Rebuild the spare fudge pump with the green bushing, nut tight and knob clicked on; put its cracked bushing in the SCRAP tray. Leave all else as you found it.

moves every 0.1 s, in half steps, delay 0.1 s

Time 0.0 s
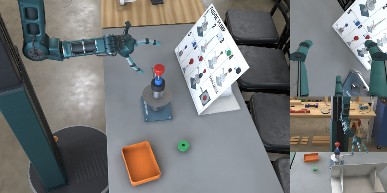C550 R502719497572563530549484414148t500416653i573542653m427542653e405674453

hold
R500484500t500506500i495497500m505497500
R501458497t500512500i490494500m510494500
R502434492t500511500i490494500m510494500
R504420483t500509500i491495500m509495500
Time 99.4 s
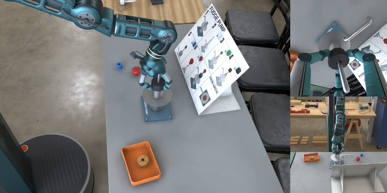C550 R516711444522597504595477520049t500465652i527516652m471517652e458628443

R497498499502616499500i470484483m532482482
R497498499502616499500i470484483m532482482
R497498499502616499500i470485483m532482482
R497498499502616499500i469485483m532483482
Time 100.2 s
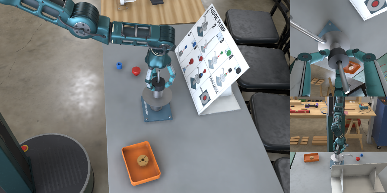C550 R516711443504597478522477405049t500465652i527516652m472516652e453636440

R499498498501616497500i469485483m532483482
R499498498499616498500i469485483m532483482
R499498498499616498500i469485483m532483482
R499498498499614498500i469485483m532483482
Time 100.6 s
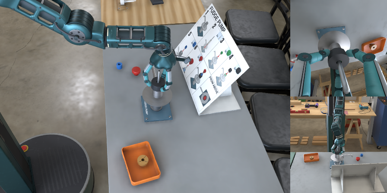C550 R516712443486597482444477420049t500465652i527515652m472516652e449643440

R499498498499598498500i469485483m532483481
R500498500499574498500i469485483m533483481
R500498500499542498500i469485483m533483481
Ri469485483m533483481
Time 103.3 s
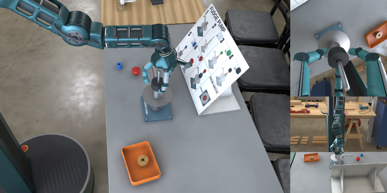C550 R516711443485597482437477425066t500458652i535520652m465520653e447644440

R497498502500384500500
R497500499500386500500
R497500499501386502500
R497500499501386502500
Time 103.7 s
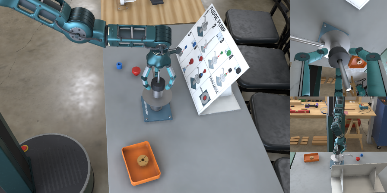C550 R516711443506597478523477405066t500459652i536521652m464521653e452638440

R499498498500384500500
R497498499500384500500
R496498498498386501500
R499498498498386501500
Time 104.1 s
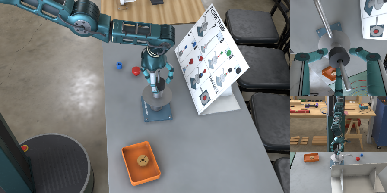C550 R516711443520597489585477453066t500459652i536521652m464521653e456632441

R499500498499384503500
R501498497501384502500
R501498497500386500500
R499502498500386500500
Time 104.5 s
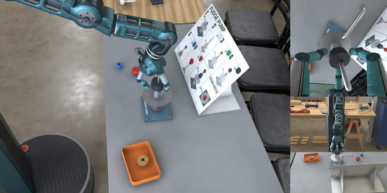C550 R516711443522597505595477522066t500459652i536521652m464521653e458628442

R500500500500384500500
R503500501500384500500
R503500501499386498500
R503500501499386498500
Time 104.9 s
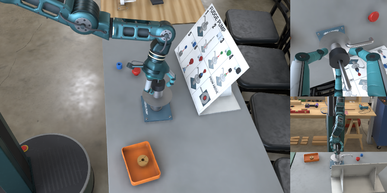C550 R516711443509597521539477589066t500459652i536521652m464521653e453637444

R502500499499384498500
R503500501500384500500
R503500501500386500500
R503500501499386498500
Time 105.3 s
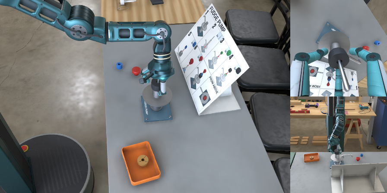C550 R516711443493597522469477592066t500459652i536521652m464521653e449642444

R501502502499384498500
R501500502500394500500
R501500502500414500500
R500500500502442499500
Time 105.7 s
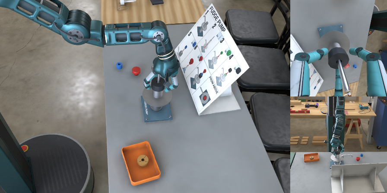C550 R516711443479597509412477542066t500459652i536521652m464521653e447645443

R500500500502472499500
hold
hold
hold
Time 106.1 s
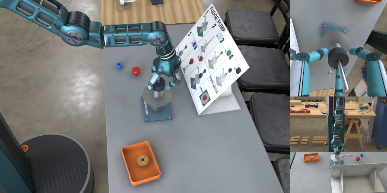C550 R516711443478597504404477517066t500459652i536521652m464521653e446646442

hold
hold
R498502501
hold
R500502500
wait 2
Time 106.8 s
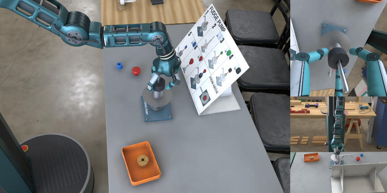C550 R516711443478597504404477518066t500459652i536521652m464521653e446646442

Rt500502500i498499500m503498500
Rt500508500i496498500m505497500
R500500500498502501500t500504500
Rt500504500i496498500m505497500
R498500501500500500500t500499500i496498500m505497500
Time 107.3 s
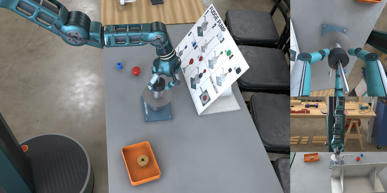C550 R516711443477597504404477518057t500463652i532519652m468518653e446646442

R498498501500502500500i496498500m501500500
R499500498500516500500t500506498i494496498m507496497
R499500498500538500500t500520494i479488491m523487490
R498500497500570500500t500531487i467481480m536479479
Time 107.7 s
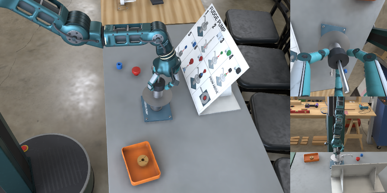C550 R516711443478597507407477530051t500464652i528516652m471517652e446646442

R498500497500598500500t500534485i463479477m540477475
R498498497500612500500i465479477m539477475
R496498498500616500500t500532486i465480479m538477476
R496498498498616501500t500531486i466480479m538478476
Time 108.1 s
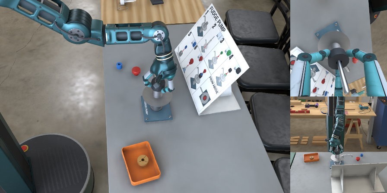C550 R516712443490597520453477585049t500466651i527516651m471517652e448644443

R496498498499616503500
R496498498501614502500t500531487i467481480m537478477
R494498499500614500500
R494498499500616500500
